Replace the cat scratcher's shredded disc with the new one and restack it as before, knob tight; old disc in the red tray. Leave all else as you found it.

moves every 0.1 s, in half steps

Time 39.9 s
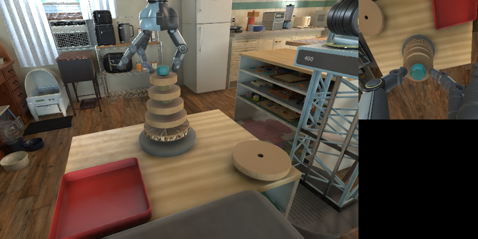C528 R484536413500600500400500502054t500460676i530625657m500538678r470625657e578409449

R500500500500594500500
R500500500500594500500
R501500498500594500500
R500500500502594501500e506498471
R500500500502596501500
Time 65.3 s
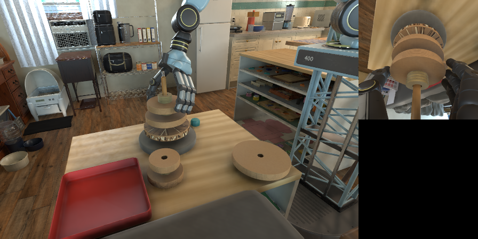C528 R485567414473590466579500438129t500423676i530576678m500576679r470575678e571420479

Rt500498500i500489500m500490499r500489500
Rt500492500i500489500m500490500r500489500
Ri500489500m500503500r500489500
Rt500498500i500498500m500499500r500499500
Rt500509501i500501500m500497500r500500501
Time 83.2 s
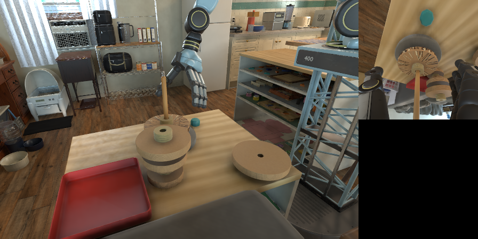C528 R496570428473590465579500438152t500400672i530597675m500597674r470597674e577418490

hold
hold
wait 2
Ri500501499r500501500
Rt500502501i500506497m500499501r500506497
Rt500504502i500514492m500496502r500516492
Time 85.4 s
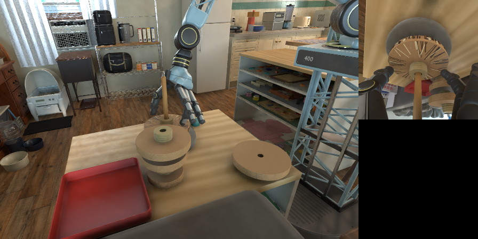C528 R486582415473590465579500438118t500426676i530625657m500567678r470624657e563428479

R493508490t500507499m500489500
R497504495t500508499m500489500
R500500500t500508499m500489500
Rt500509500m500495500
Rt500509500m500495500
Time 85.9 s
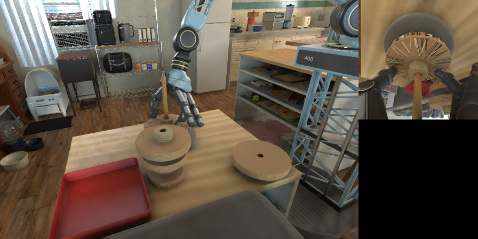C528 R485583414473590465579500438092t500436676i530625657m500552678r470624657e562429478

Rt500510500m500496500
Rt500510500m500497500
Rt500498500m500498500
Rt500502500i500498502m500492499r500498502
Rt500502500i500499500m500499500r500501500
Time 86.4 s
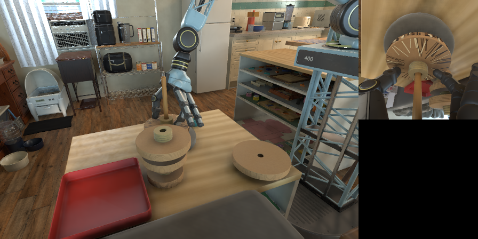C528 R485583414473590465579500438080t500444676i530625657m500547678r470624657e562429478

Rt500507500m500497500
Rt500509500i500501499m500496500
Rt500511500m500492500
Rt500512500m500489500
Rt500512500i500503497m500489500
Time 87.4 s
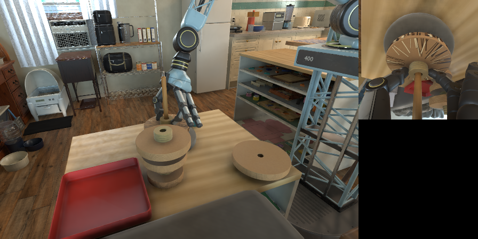C528 R485583414473590465579500438045t500465676i530621660m500533678r470623658e562429478

Rt500510497i500496503m500479494r500494505
Rt500511497i500493505r500490508
R500482500t500512497i500494504r500491507
R500454500i500497502r500492506
R500426500i500499500r500492505
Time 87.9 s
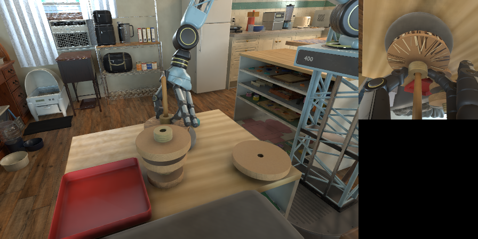C528 R485580414473590465579500438042t500465676i530607671m500530678r470613667e564427478

R500412500r500493505
R500408500r500494504
R500406500m500481495r500494503e551448498
R500406500i500505497r500499501e551450496
R500406500r500498501e551454496
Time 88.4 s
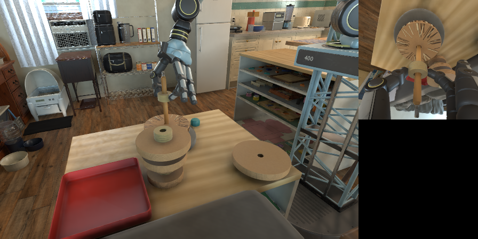C528 R485557414472590466579501438042t500465676i530603674m500530678r470604673e577413478

R500408500
R500406500r500502499
R500412500
R502418499500498500500
R515440492501496498500
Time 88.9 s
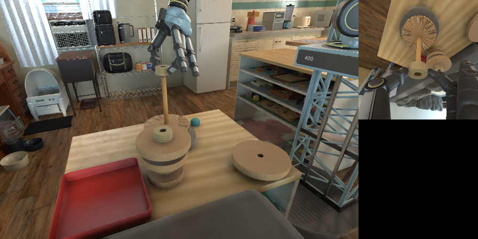C528 R485534414472590466579501438042t500465676i530607671m500530678r470605672e589404477

R535468479500494500500
R562506466498492499500
R584536456498492499500
R599558447500492500500
R606570443500492500500
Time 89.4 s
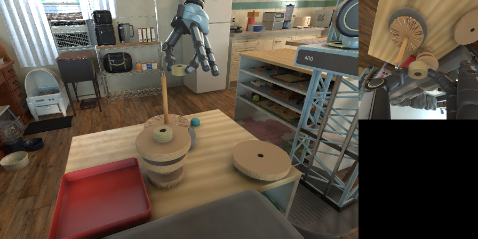C528 R501536405475590464582500443042t500465676i530607671m500530678r470606672e595399475

R608574442501492498500
R607574446501492498500
R606574443500492500500
R607572441500492500500
R605572445501492498500
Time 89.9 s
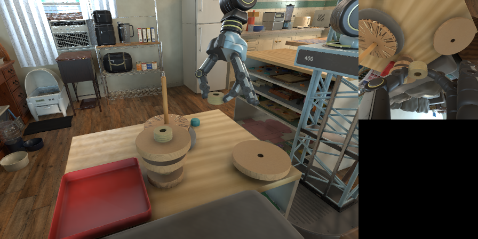C528 R528555391477590462586501449042t500465676i530607671m500530678r470606672e592399466

R603570447501492498500
R601568448500492500500
R598566449500492500500e466522430
R584558456501494498500
R563544468501496498500
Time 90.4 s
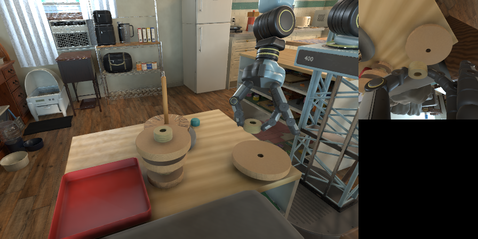C528 R553572378480590461589500454042t500465676i530607671m500530678r470606672e584404448

R540526478500496500500
R520512489
hold
hold
hold
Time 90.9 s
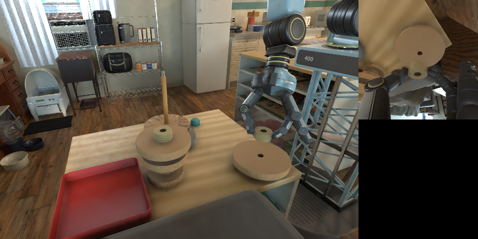C528 R558576375480590461590500456042t500465676i530607671m500530678r470606672e582406444

hold
R503522497
R506546495
R506562493
R501560496
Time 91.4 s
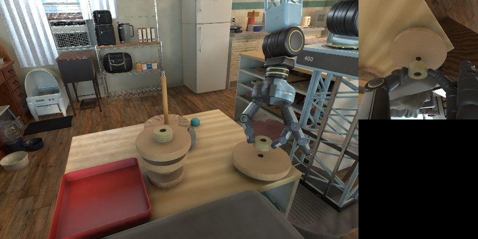C528 R559585374481590461590500456042t500465676i530607671m500530678r470606672e575411440

R502548501
R500534500e464534494
R500518500e480518498
R500508500
hold
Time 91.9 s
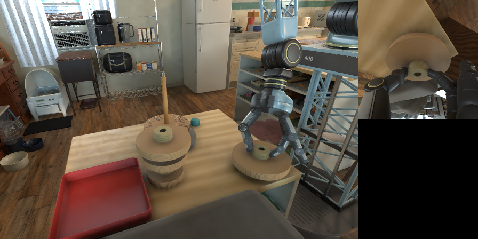C528 R559591374480590461590500456042t500465676i530607671m500530678r470606672e568419438

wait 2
Rt500506499m500490498r500501499
R500502500t500499500m500499500r500501500
Rm500501500
Rr500501499
Rt500499500m500501500
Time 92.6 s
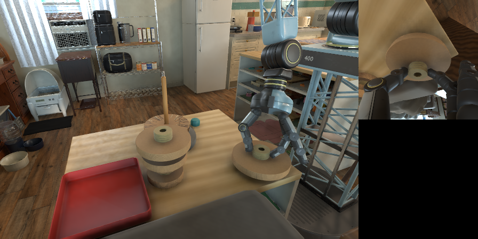C528 R559591374480590461590500456046t500463676i530607671m500532678r470606672e568419437

Rr500499501
Rt500495500i500501499m500505500
R499496502t500490500i500508494m500511500r500510493
R489478509500502500500t500489500i500511492m500512500r500513490
R475460522500506500500t500488500i500511492m500512500r500511492
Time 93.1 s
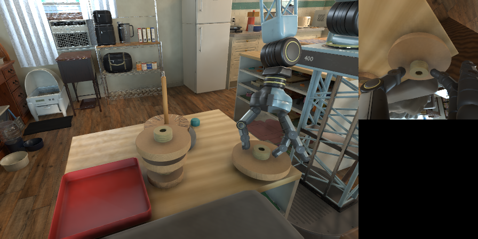C528 R557589375480590461589500455065t500454676i530613667m500543678r470612667e569418438

R450456544500508500500t500489500i500507495m500511500
R428464562500508500500t500488500i500509492m500511500r500505496
R409478578500508500500t500488500i500505495m500511500r500505496
R403484582500508500500t500487500i500505496m500511500r500505496
R403490584500508500500t500487500i500505496m500512500
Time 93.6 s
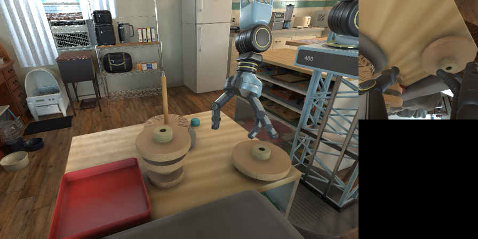C528 R538582392477590463586500449098t500438676i530619662m500559679r470620661e574412456

R401490582500508500500t500487500i500508493m500512500r500505496
R403492584500508500500t500488500i500505496m500512500r500504496
R403492584500508500500t500487499m500511499
R403492582500510500500t500488499m500511499
R401492582499510502500t500488500m500511500
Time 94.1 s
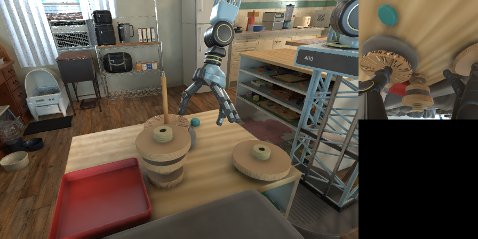C528 R513579413475590464582500443133t500420676i530624657m500577678r470624657e573417478

R409492576499508502500t500488500m500512500
R417492570500508500500t500492501m500511500e496522549
R436494554500506500500e497516530
R454496537t500496500e497512518
R475498520499502502500m500501500
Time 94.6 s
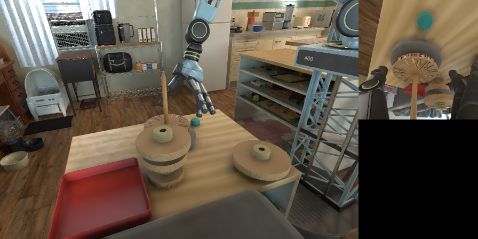C528 R496578427474590465579499439152t500409676i530625657m500590678r470624657e572422489

R489498509
hold
hold
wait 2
Rt500498499m500501499
Rt500491495i500499501m500509496r500499501
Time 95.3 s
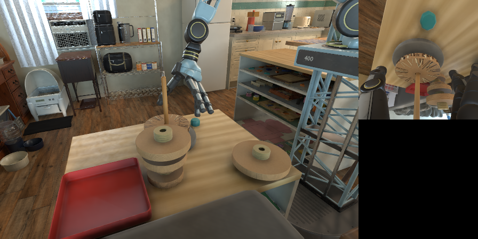C528 R495578428473590465579500439152t500407676i530625657m500591678r470624657e572423490

Rt500482487i500497501m500519489r500497502
Rt500476482i500496502m500522486r500496502
Rt500478483i500499500m500519487r500496502
Rt500487489i500498501m500512491r500497501
Rr500499500
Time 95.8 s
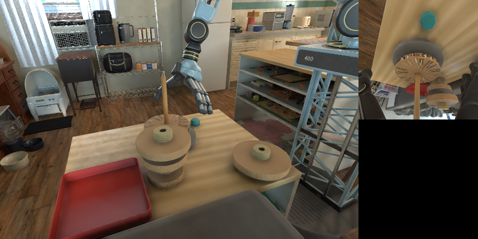C528 R495578428473590465579500439152t500382657i530620660m500617662r470619660e572423490

hold
Ri500499500
R496506493t500504504i500495502m500496502r500496502
R485520479t500507507i500492504m500492504r500492505
R474532467t500510509i500490506m500490506r500489507
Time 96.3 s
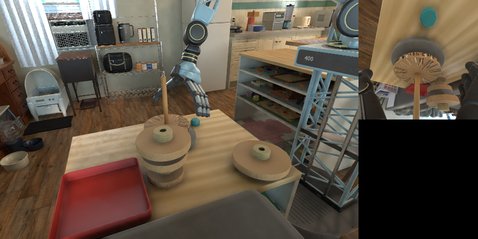C528 R494580425473590465579500439152t500384660i530613663m500613663r470613663e570424489

R467540461t500502501i500499500m500500499r500499501
R467540457t500505503i500497501m500498501r500497501
R469538458t500504503i500497503m500497503r500496503
R473534465t500503503i500495504m500495504
R480524475t500503503m500495504r500496503
